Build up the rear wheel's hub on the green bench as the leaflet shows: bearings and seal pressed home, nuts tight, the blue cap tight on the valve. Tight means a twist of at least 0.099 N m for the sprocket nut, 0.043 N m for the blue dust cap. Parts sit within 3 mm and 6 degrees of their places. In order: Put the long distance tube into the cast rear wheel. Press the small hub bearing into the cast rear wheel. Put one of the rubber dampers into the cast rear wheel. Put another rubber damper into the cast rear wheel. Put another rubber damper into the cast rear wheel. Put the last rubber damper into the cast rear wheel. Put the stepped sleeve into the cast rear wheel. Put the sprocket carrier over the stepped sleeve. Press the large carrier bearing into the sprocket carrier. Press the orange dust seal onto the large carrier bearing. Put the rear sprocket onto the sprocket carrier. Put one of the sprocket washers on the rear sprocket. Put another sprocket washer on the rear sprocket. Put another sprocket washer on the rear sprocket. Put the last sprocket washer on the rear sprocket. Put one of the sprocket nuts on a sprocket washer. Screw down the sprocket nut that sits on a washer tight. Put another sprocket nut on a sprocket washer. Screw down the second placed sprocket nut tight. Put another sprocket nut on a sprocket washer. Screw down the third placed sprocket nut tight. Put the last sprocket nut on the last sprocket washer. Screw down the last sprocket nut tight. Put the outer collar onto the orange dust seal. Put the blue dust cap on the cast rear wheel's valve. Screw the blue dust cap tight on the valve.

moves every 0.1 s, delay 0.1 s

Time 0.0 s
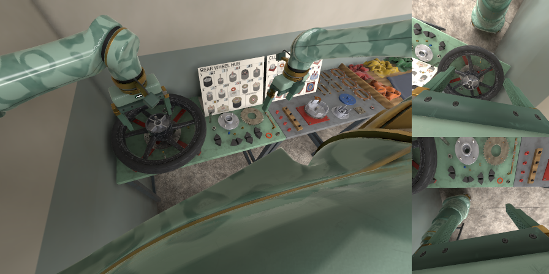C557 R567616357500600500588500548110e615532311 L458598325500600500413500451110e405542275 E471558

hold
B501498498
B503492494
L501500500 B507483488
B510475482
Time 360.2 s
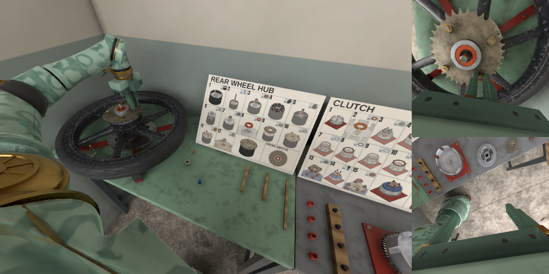C544 R629554211500600500582500443110e585490154 L427597391500600500548500588012e398550326 E535545

L499501500499556500500
L500501500499557500500
L500501500499557500500
L500501500499557499500
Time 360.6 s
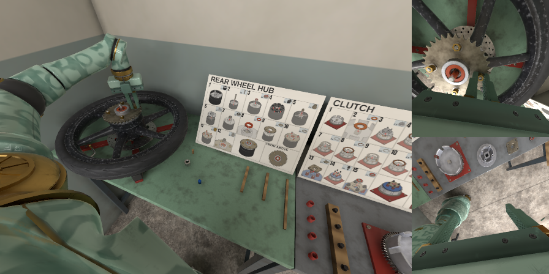C544 R629554211500600500582500443110e585490154 L427597391500600500598500520012e398549325 E535545

L500501500499557499500
L500501500500557500500
L500501500500557500500
L500501500499557500500
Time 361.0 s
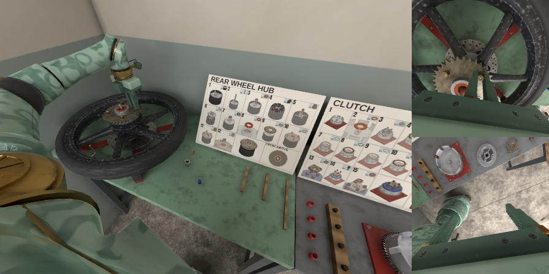C544 R629554211500600500582500443110e585490154 L427597391500600500578500438012e397548325 E535545

L500501500499557500500
L500501500499556500500
L500501500499557500500
L500501500499557500500
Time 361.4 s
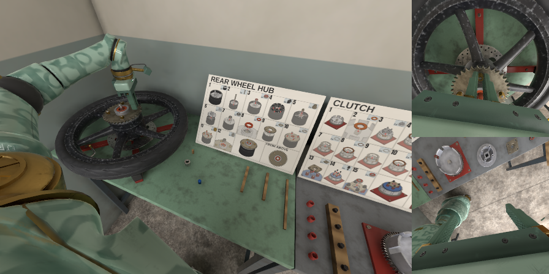C544 R629554211500600500582500443110e585490154 L427597391500600500503500400012e397548325 E535545

L500501500499553500500
L500501500500533500500
L500501500500512500500
hold
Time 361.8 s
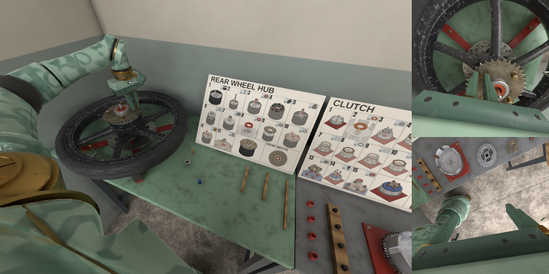C544 R629554211500600500582500443110e585490154 L427597391500600500437500423012e397547325 E535545

hold
L500501500499499500510
L500501500499499500507
hold
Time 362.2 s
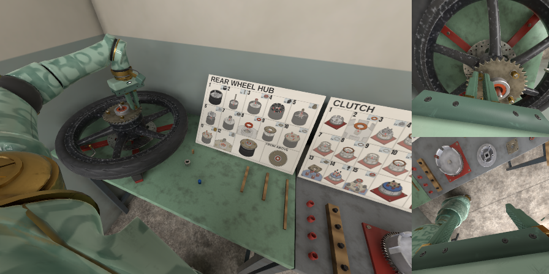C544 R629554211500600500582500443110e585490154 L427597391500600500435500424021e397547325 E535545

hold
L500499500501496500500
L500500500501475500500
L500500499500453500500
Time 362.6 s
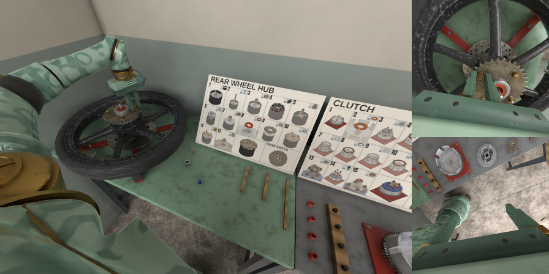C544 R629554211500600500582500443110e585490154 L427597392500600500437500422019e397547325 E535545

L500500499500443500500
L499499500501441500500
L499499500501441500500
L500500500501442500500
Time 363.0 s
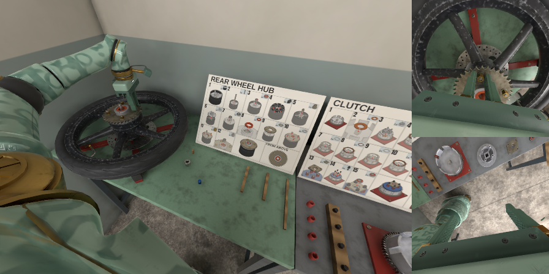C544 R629554211500600500582500443110e585490154 L427597391500600500512500401019e397548325 E535545

L501500500501442500500
L500500499500441500500
L500499499500442500500
L499499500501442500500
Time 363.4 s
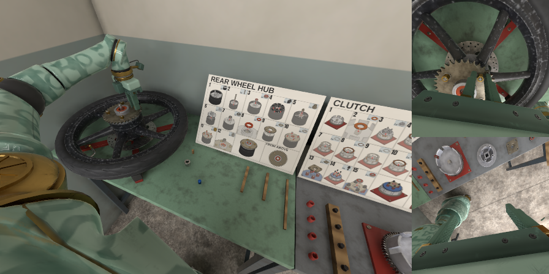C544 R629554211500600500582500443110e585490154 L427597391500600500585500447019e398549325 E535545

L499500500501441500500
L500500500500441500500
L500499500500442500500
L500500499500442501500
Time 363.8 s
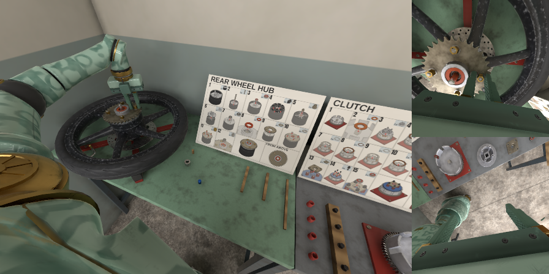C544 R629554211500600500582500443110e585490154 L427597392500600500594500533019e398550325 E535545

L500500499500441501500
L500500500501442500500e500499500
L500500500501442500500
L500499499500442500500
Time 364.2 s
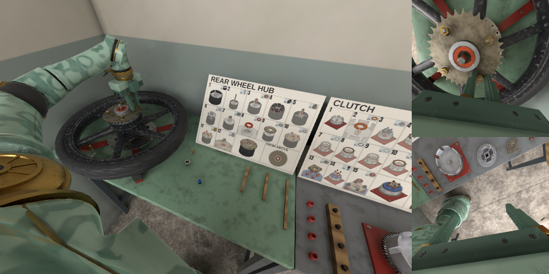C544 R629554211500600500582500443110e585490154 L427598392500600500533500594019e398551325 E535545

L500500499500441500500
L500500500501441500500
L500500500500442500500
L500499500500442500500
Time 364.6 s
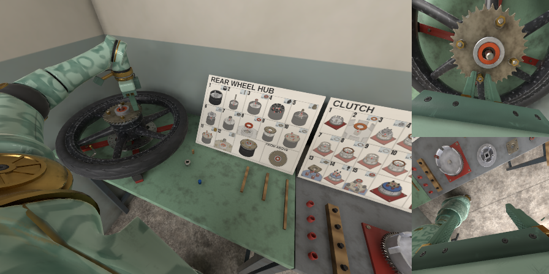C544 R629555212500600500582500443110e586490154 L427598392500600500447500585019e398552325 E535545

L500499500501450500500
L500500499500459500488
L499499499500476500500
hold
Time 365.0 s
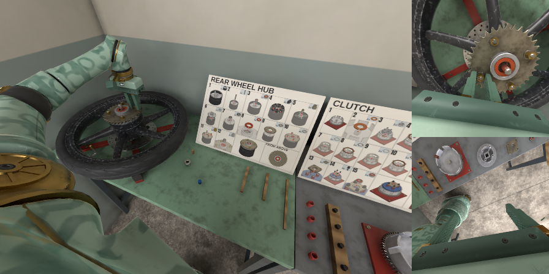C544 R629555212500600500582500443110e586490154 L427598392500600500403500525013e398553326 E535545

hold
hold
hold
L500500500500524500500
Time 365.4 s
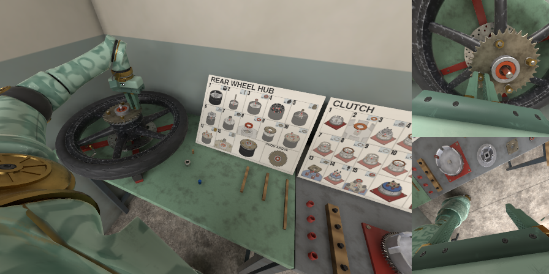C544 R629555212500600500582500443110e586490154 L427598392500600500402500518012e398553325 E535545

L500500500500549500500
L500500500500556500500
L500500500499557500500
L499500500499557500500
